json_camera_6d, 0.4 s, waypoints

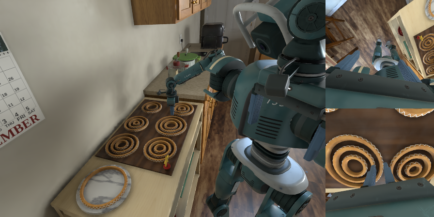R 64 23 1195, 8 85 52, 15 -53 84, 22. L 228 49 352, 7 85 53, -43 -45 78, 110. Base. Camera 715, -7 -85 -53
{"right": {"position": [0.064, 0.023, 1.195], "rotation": [-0.986, -0.013, 0.168, 0.149, -0.530, 0.835], "gripper": 0.022}, "left": {"position": [0.228, 0.049, 0.352], "rotation": [-0.900, 0.285, -0.331, -0.431, -0.452, 0.781], "gripper": 0.110}, "base": [0.000, 0.000, 0.000]}

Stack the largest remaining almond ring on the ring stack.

{"right": {"position": [0.069, 0.057, 1.220], "rotation": [-0.986, -0.013, 0.168, 0.149, -0.532, 0.833], "gripper": 0.022}, "left": {"position": [0.228, 0.049, 0.352], "rotation": [-0.900, 0.284, -0.331, -0.430, -0.452, 0.781], "gripper": 0.110}, "base": [0.000, 0.000, 0.000]}
